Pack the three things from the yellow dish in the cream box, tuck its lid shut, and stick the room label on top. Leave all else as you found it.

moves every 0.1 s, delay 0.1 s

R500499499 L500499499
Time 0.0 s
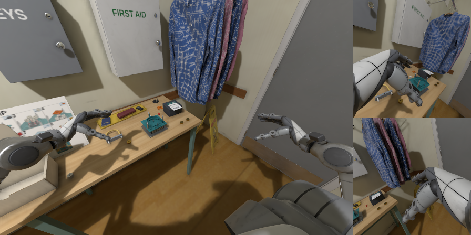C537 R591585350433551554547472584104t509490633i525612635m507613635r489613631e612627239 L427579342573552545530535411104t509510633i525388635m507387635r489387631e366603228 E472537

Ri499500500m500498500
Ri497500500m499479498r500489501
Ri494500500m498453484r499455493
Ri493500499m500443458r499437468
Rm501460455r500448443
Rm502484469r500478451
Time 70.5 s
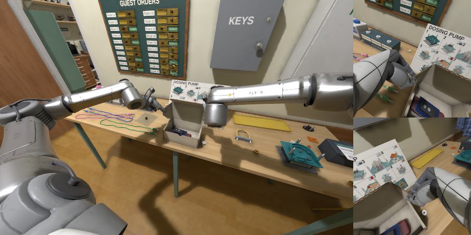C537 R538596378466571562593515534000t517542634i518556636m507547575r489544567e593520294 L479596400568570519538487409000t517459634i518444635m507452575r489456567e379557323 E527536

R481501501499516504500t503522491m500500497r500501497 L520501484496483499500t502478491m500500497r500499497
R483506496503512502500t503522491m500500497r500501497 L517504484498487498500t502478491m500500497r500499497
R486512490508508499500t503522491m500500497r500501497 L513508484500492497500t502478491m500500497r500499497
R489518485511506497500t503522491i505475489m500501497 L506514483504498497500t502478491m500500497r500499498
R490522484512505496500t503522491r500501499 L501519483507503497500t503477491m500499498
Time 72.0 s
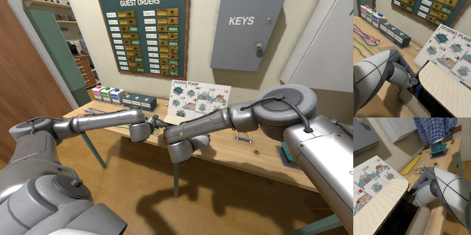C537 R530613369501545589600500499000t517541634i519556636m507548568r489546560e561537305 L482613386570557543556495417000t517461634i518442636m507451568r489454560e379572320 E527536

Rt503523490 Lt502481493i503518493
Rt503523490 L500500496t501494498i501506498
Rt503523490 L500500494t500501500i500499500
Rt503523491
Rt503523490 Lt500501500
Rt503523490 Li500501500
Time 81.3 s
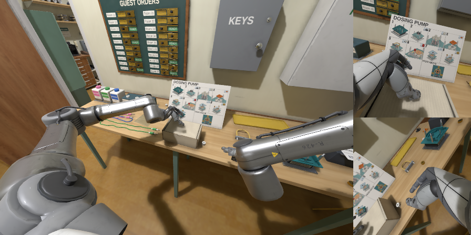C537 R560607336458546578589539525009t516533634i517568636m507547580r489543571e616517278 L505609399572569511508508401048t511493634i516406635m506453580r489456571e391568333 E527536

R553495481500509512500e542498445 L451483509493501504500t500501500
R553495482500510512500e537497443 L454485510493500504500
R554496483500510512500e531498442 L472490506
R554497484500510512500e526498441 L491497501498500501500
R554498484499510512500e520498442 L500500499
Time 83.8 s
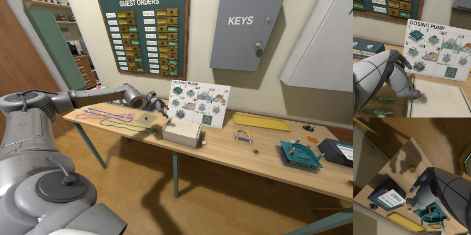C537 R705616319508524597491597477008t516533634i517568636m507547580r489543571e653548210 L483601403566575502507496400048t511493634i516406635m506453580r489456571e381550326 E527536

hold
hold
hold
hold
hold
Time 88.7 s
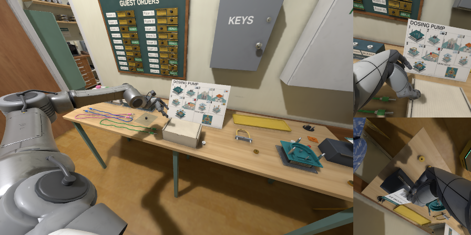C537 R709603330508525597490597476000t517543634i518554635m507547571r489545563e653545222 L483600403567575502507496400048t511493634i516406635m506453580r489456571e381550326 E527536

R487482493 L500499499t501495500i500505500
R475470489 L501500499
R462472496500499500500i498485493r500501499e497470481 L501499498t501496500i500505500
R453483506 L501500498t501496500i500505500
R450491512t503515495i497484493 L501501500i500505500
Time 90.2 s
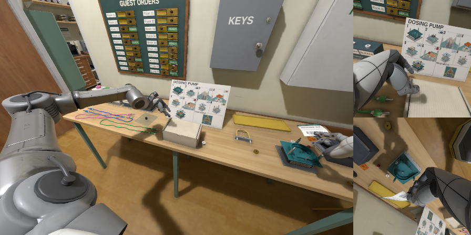C537 R644588341506524597491597476000t517543634i522553635m507548568r489546560e646514222 L486602403567575502507496400024t514479634i517426636m507453580r489456571e383551327 E527536

R450498513500499501500t507516494e489489530 L502500499500501500500t501495500i500506500
R450499512t507516494e485485533 L502500499t501495500i500506500
R449498512t507516494e484488534 L502499498t501495500i501506500
R450499512500499500500t508516494 L502499498t501495500i501506500
R450501512t508516494 L503499498t501495500
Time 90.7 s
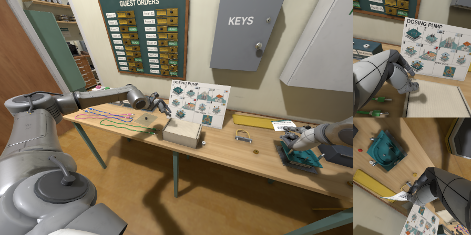C537 R616587348505524597491597476000t517543634i522553635m507548568r489546560e638505238 L487602403567575501506496400011t515472634i517435636m507453580r489456571e383552328 E527536

R450501513t508516494i499484492 Lt501495500
R450502512t508516494 L502500499t501495500
R450502512t509515494i500484493e473494538 L502500499t501495500
R451503511499499500500t508515494i501485494e471496537 L503499498t501495500
R451504511t508516494i502486494e471499536 Lt500499500i500501500
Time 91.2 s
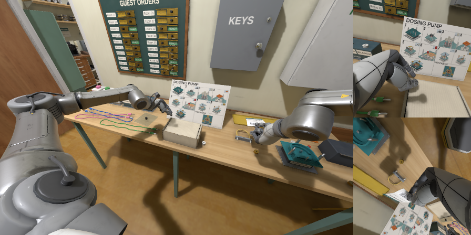C537 R589588355504524597491597476000t517543634i519554635m507548568r489546560e624500257 L488603403567575501506496400002t516464634i518439636m507453580r489456571e384553328 E527536

R450504512t509517494e471502535 L502499498t500495499i500506498m500500499r500500499
R450504512t509517494e469504534 L503499498t500498500i499500500m500500501r500501500
R451505511501499501500t509516494e468505532 L503500498m500500501
R451505512t509516494e466506531 L503499498
R451505512500499500500t509516494e464508530 L503499498i500499500
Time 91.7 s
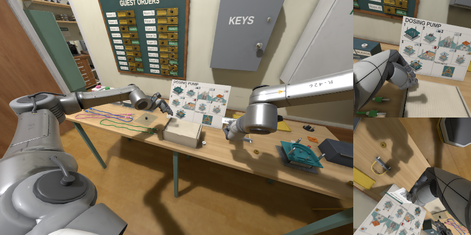C537 R561591362503525597491597476000t517543634i518554635m507548568r489546560e607500275 L489603402567575501506496400000t517460634i517440636m507453580r489457571e385553329 E527536

R451505511t509516494e463509528
R451504511500499500500t509516494e463510525 L502499498
R451505511t509516494e462511523 L503500498
R451505511t509515494e462513521 L503500498
R451505511t509515494e461514520 L503499498
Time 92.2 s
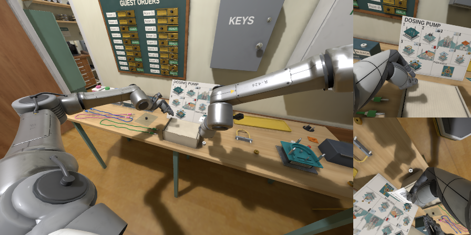C537 R534594369502525597492597475000t517543634i518554635m507548568r489546560e586504289 L491603402567575501506496400000t517460634i517440636m507453581r489457571e386554329 E527536

R451505511t509515494e461516518 L503499498
R453505510t509516494e461516515
R457505509t508516494 L502499498
R473503505t508515494
R489501501t508515494
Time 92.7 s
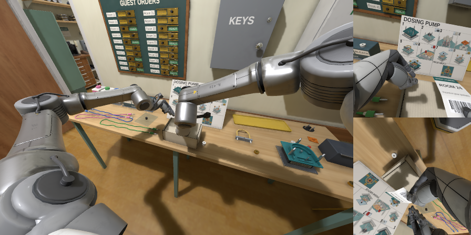C537 R508598375502525597492597475000t517543634i518554635m507548568r489546560e565511297 L492603402567575501506496400000t517460634i517440636m507453581r489457571e387554330 E527536

Rt508515494 L502499498501501500500
Rt508516494
Rt508516494 L500499499500500500500
Rt508515494
Rt508515494
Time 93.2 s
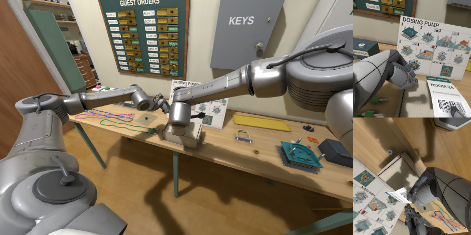C537 R505598376501525597491597475000t517543633i518554635m507548568r489546560e562512298 L492603402567574501505497400000t517460634i517440636m507453581r489457571e387555330 E527536

Rt508515494
R502498498t508515494 L501498498
R502498497t508516494 L502498497
Rt508516495
Rt508515495
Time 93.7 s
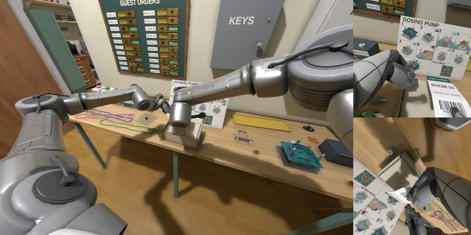C537 R505598375501525597492597475000t517543633i518554635m507548568r489546560e563512298 L492603402567574501506496400000t517460634i517440636m507453581r489457571e387554330 E527536

Rt508515494 L500499499
Rt508515494
R500505499498499501500t508515494 L508500496
R500515499494499503500t508515495 L522502491
R501521499491500504500t508515495 L532504489
R502522499491500503500t508515495 L534506489
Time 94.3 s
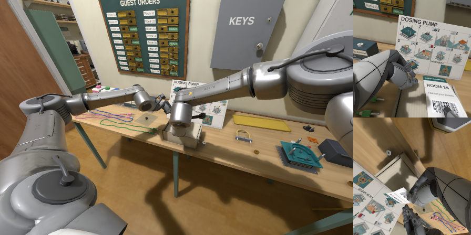C537 R505601375500529596490595471000t517543634i518554635m507548568r489546560e565515299 L497604401567574501505496400000t517460634i517440636m507453581r489457571e389556332 E527536

R500519497491499503500t508515494 L529509489
R499515496491499504500t508515494 L520513491
R499509497494500503500t508515494 L512517494500499500500
R500504498t508515495i502485494 L506519496
R500500498499500500500t508515495 L501517498
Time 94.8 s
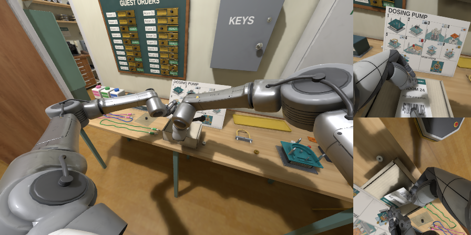C537 R504612374498544590485589456000t517543634i518554635m507548568r489546560e569526302 L509611397567574501506496400000t517460634i517440636m507453581r489457571e397565338 E527536

Rt508515495 L500513499
Rt509515494 L500508499
Rt509515494 L500507498
Rt508515494 Li499497500
Rt508515494
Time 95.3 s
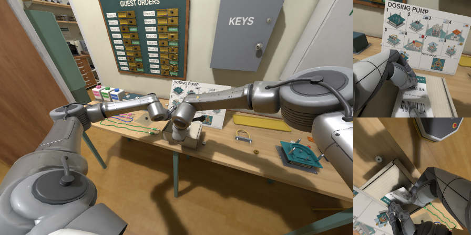C537 R504612375498545589485588455000t517543634i518554635m507548568r489546560e569527303 L510615397567574502506497400000t517459634i518441635m507453581r489457571e397568338 E527536

Rt508515494 Li499497501
Rt504508497i501492497 Li499498501
R501497499t500500501i499500500 L500505499t500495499i500503499m500500498r500499499
R501496499t500499500i500501500 Lt501489497i501508497m500500496r500500497
Lt501489497i501509497r500500497
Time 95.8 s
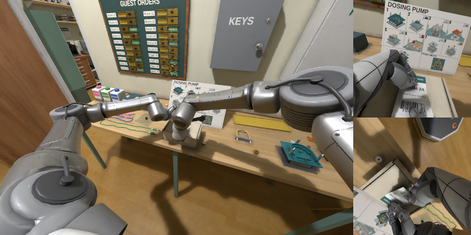C537 R504612375498545589485588455000t517542634i518554635m507548568r489546560e569527302 L510615397567574502506497400000t517459634i518441635m507453580r489457571e397568338 E527536

Rt500499499i500501500 Lt499502501i499496502m500500502r500500501
L500504501t499504501m500500502
Rt500497499i499508500m500500501r500500501 Lm500500502
Rt499492500i498518500m500499506r500498505 Lt499504500i499496501m500500501
Ri498519498r500497507 Li499495501
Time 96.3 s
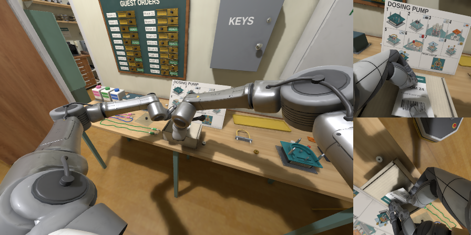C537 R505611375498545589485588455000t517539634i518555636m507548568r489546560e570527302 L510615397567574501506496400000t517458634i518443635m507453579r489456571e397568338 E527536

R499499497t499497501i498515498r500497507 Li499494501
R498498495m500500502r500499506
R498498493t500503500i498504500m500500502 Li499493502
R498499493i499502501m500500502 Lt500502501
R498500493i499500501m499500502r500500501 Li499493502
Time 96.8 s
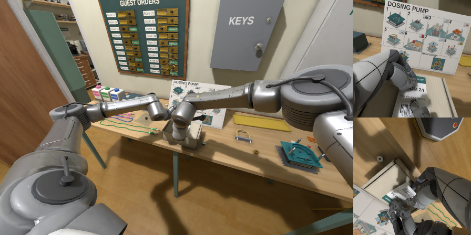C537 R505611375498545590485588456011t516533634i516573634m507547575r489543570e569526302 L510615397567574501506496400000t517460634i518442634m507453580r489456571e397568338 E527536

R497500493i499498501m499500502 Li499492502
R497499493i499497500m500500502
R498499493i500496500m500500502 Li498492502
R498499493i500496500m500500502 Lt500501501
R497499491i500496500m500500502
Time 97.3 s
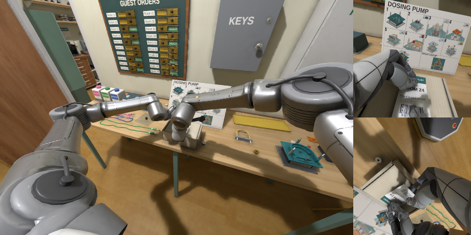C537 R504611373498545590485588456008t516535634i516570636m507547577r489543571e569525302 L510615397567574501506496400000t517461634i518440635m507453580r489456571e397568338 E527536

R498499492m500500502
R498500490i500498500
R496500486 Li498492503
R497498480e496488497
R502495473 Li498491502
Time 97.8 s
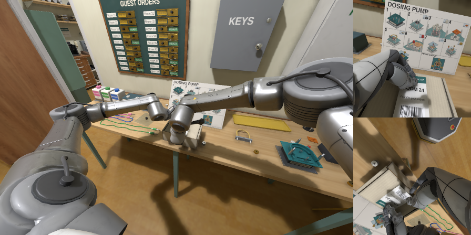C537 R502611368498545589485588455006t516535634i517566636m507547580r489543571e568523302 L510615397567574501506496400000t517460635i518440635m507453580r489456571e397568338 E527536

R505494476
R504497488 Lt500501500
Lt500501500i498490502
R500500500 Lt500501500
Lt500499500
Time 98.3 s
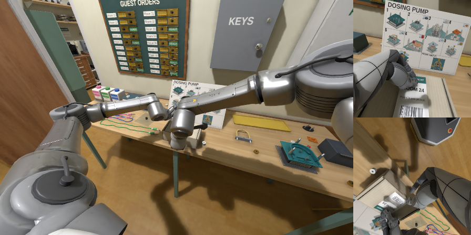C537 R503609359498545589485588456005t516535634i517566636m507547580r489543571e569516300 L510615397567574502506497400000t517460635i518441635m507453580r489456571e397568338 E527536

Li497489502
hold
R500500500
hold
R500500500
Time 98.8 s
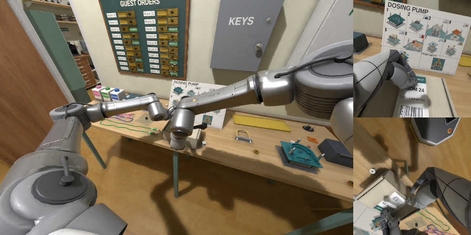C537 R503610360498545589485588455005t516535634i517566636m507547580r489543571e569517300 L510615397567574502506497400000t517460635i517440635m507453580r489456571e397568338 E527536

Li497489502
hold
R502499499t500498500i500502500 L500504499t500500499
R507494496t499495500i500505500 L500499498
R512490492t499492500i500509500 L498494495
R515488489t499492500 L495492486
R515487488 L494494478i499499500
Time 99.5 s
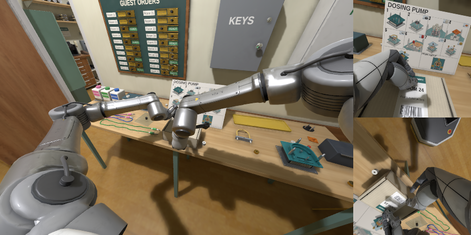C537 R506608358498545589485588455013t515530634i517571636m507547580r489543571e572514298 L510614396567574502506496400001t517460634i516433637m507453580r489456571e397567337 E527536

R515487488 L494499480t500500501i501507499
R515488489 L496505486i501508499
R515489490 L498508492i501507498
R515489491 L500509496i501503499
R515488490 L500506497
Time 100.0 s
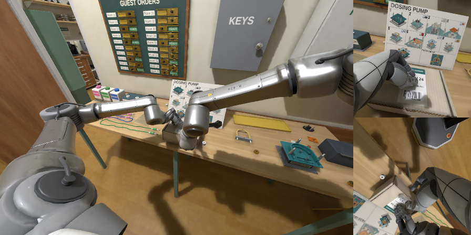C537 R514601353498545589485588455020t514525634i517575636m507547580r489543571e580508294 L507615388567574502506497400000t517460635i517438636m507453580r489456571e393566335 E527536

R515488489 Li500501500
R515488490
R515489491e512490490 L501504498t500501500i499502500
R516489490 L500499496
R515488490 L499493492i499502499
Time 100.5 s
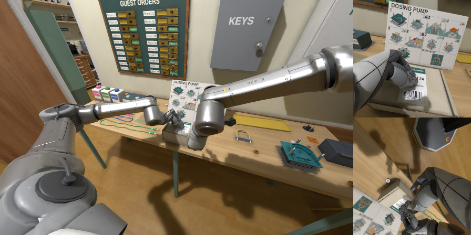C537 R522595348498545589485588455020t514525634i517575636m507547580r489543571e588503288 L507615388567574502506497400000t517459635i518438636m507453580r489456571e392566335 E527536

R515488489 L496492484
R514488490 L493493478
R508492493 L494500481i500499501
L496506487
L498509493i500499500
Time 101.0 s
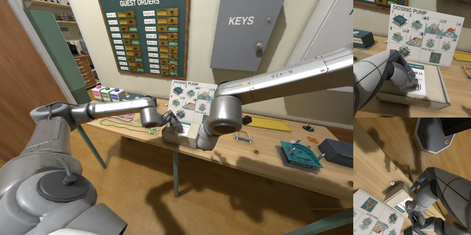C537 R529590344498545589485588455020t514525634i517575636m507547580r489543571e596499282 L504613381567574502507497400000t517460635i517440635m507453580r489456571e389564332 E527536

L499509497
hold
R501499498 L500505497
hold
hold
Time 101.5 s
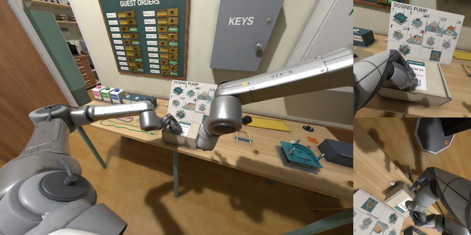C537 R529590344498545589485588455020t514525634i517575636m507547580r489543571e596499282 L504616379567574502506497400000t517459634i518439635m507453580r489456571e388565331 E527536

Li499500500
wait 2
L499495498t499505500i498496501
L497486498t498510499i497491500
L489478500t498511500i498488500
L480476501t498510500i499489500
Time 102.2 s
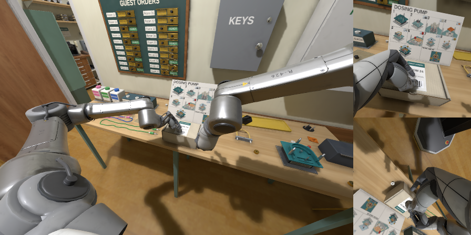C537 R529590344498545589485588455020t514525634i517575636m507547580r489543571e596499282 L502612379567574502506496400007t516466634i517434636m507453580r489456571e387563330 E527536

L473478502t499507500i500492500
L471480502
L470481503
L470482503
L470482502
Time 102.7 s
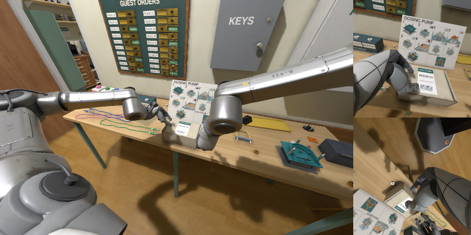C537 R529590344498545589485588455020t514525634i517575636m507547580r489543571e596498282 L487601381567574502506496400020t514475634i516424636m507453580r489456571e378546321 E527536

L470482502
L470482502
L472483502
L483489501
hold
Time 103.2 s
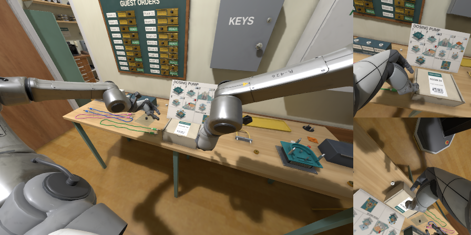C537 R529590344498545589485588455020t514525634i517575636m507547580r489543571e596499282 L471592382567574502507497400020t514475634i516424636m507453580r489456571e373529308 E527536

R501500499 L500500499
L501499499
hold
hold
hold
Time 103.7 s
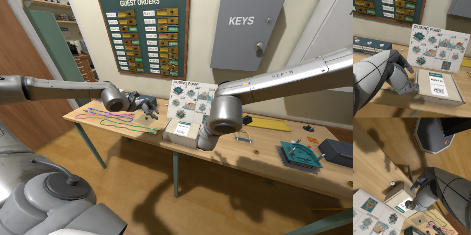C537 R529590344498545589485588455020t514525634i517575636m507547580r489543571e596499282 L471592382567574501506496400020t514475634i516424636m507453580r489456571e372527307 E527536

hold
hold
hold
hold
hold
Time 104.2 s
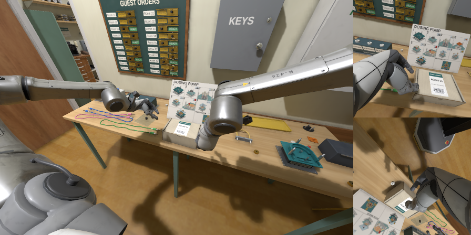C537 R529590344498545589485588455020t514525634i517575636m507547580r489543571e596499282 L471592382567574501506496400020t514475634i516424636m507453580r489456571e372527307 E527536

hold
hold
hold
hold
hold
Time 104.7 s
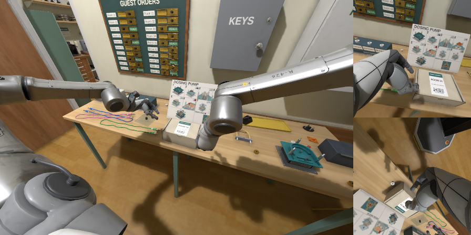C537 R529590344498545589485588455020t514525634i517575636m507547580r489543571e596499282 L471592382567574501506496400020t514475634i516424636m507453580r489456571e372527307 E527536

done
